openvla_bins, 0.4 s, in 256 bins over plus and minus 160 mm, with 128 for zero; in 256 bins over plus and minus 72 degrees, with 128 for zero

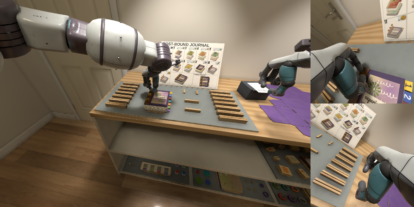R 449 -52 464, 0 79 61, 19 -60 78, 16, tips 24 33 133, 26 84 136, 9 54 93. L -27 -76 683, -1 79 62, 57 51 -65, 4, tips 26 -40 133, 27 -73 135, 9 -56 78. Base. Camera 413, 0 -79 -61

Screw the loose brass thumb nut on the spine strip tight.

128 128 128 128 128 128 34 128 128 128 128 128 128 128 128 128 128 127 129 129 135 133 0 128 128 128 128 128 128 128 128 128 128 128 128
